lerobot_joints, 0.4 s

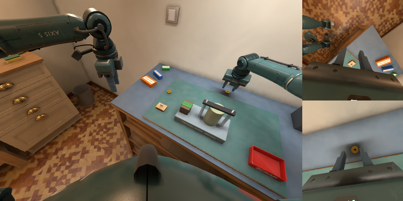R joints 81 46 -92 49 77 -64 -137, 630 -481 48, 28 -20 -94, -58 -81 0, 43. L joints 104 34 -96 96 -78 91 150, 474 134 203, 0 0 -100, 100 -2 0, 38. Torso joints 413. Base. Head -1 46. Camera 110 -2 491, 69 -2 -72, -2 -100 0
{"right_j1.pos": 80.5, "right_j2.pos": 45.8, "right_j3.pos": -91.7, "right_j4.pos": 49.2, "right_j5.pos": 76.8, "right_j6.pos": -64.3, "right_j7.pos": -136.7, "right_grip.pos": 39, "left_j1.pos": 104.4, "left_j2.pos": 34.1, "left_j3.pos": -96.1, "left_j4.pos": 95.6, "left_j5.pos": -78.1, "left_j6.pos": 90.8, "left_j7.pos": 149.7, "left_grip.pos": 35, "t1.pos": 412.8, "forward.pos": 0.0, "left.pos": 0.0, "turn_left.pos": 0.0, "pan.pos": -1.3, "tilt.pos": 46.3}

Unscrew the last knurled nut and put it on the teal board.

{"right_j1.pos": 78.9, "right_j2.pos": 44.5, "right_j3.pos": -91.1, "right_j4.pos": 45.3, "right_j5.pos": 77.3, "right_j6.pos": -62.3, "right_j7.pos": -139.4, "right_grip.pos": 39, "left_j1.pos": 104.4, "left_j2.pos": 34.1, "left_j3.pos": -96.1, "left_j4.pos": 95.6, "left_j5.pos": -78.1, "left_j6.pos": 90.8, "left_j7.pos": 149.7, "left_grip.pos": 35, "t1.pos": 412.8, "forward.pos": 0.0, "left.pos": 0.0, "turn_left.pos": 0.0, "pan.pos": -1.4, "tilt.pos": 46.3}
